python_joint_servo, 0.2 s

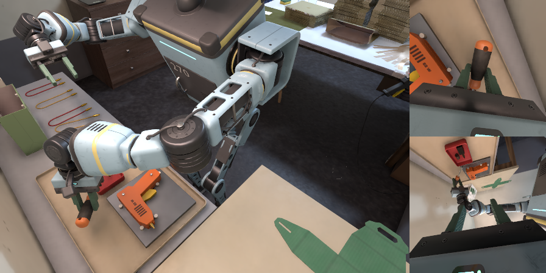R joints 69 64 -28 110 -54 75 -51, 446 -231 298, 2 87 -49, -100 2 0, 56. L joints 110 12 -99 72 -106 84 110, 601 86 82, 17 19 -97, 74 -67 0, 31. Torso joints 424. Base. Camera 606 555 712, -50 -49 -71, -70 71 1
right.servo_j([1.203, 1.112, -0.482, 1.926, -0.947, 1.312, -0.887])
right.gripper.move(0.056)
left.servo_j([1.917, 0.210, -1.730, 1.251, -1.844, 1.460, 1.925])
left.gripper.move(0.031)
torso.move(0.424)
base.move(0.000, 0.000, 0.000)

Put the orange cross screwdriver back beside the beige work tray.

left.servo_j([1.866, 0.176, -1.692, 1.078, -1.803, 1.480, 2.115])
left.gripper.move(0.000)
